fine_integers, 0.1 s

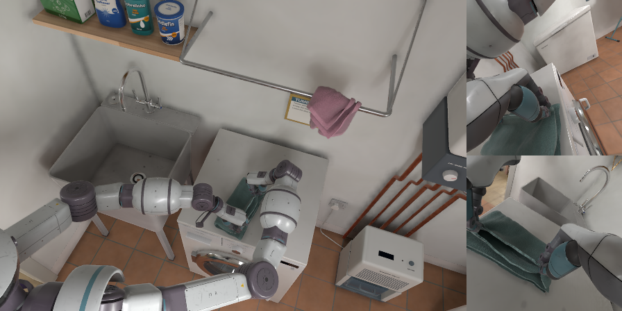R 632 -632 909, 0 1 -100, 40 91 1, 0, tips 21 44 154, 32 58 153, 7 61 154. L 450 -555 913, -1 -14 -99, 11 98 -14, 0, tips 21 -47 154, 31 -63 155, 6 -61 154. Camera -98 -508 2265, 56 -1 -83, 3 -100 4
63166,-63164,90885,-6476,-30696,-109,0,2137,4422,15394,3170,5837,15344,651,6112,15355,44956,-55484,91261,-1693,-31244,2195,0,2097,-4667,15406,3087,-6321,15510,572,-6131,15385

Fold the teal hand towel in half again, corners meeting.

62755,-64254,89706,-6457,-30715,-36,0,2462,7300,14301,2898,4355,14690,639,5549,15058,44439,-56350,90225,-1677,-31170,2529,0,2398,-7626,14216,2839,-4273,14659,649,-5407,14988
